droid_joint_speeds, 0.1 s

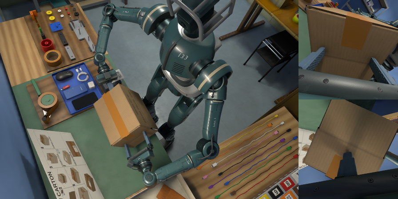R joints 42 63 -70 111 140 -32 92, 399 -100 187, 15 94 -31, -99 16 0, 0. L joints 44 44 -49 66 138 -93 -61, 453 190 192, -30 -94 -19, -79 13 60, 110. Torso joints 470. Base. Camera 707 456 1268, -36 -34 -87, -80 59 11

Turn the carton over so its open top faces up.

[0.04, -0.01, 0.02, -0.05, 0.01, -0.05, 0.03, 1.00, 0.07, -0.11, -0.06, -0.22, 0.17, -0.11, 0.64, 0.00, 0.000, 0.000, 0.000, 0.00]
